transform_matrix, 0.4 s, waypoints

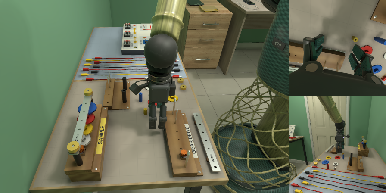R 696 143 36, 1 0 -100, -18 -98 0, 84. Camera 817 576 499, -14 -75 -65, -98 18 1
matrix: 0.984 -0.178 0.005 0.696 -0.178 -0.984 0.003 0.143 0.005 -0.003 -1.000 0.036; gripper: 0.084

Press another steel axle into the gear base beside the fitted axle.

matrix: 0.984 -0.179 -0.001 0.694 -0.178 -0.984 0.010 0.142 -0.003 -0.009 -1.000 0.013
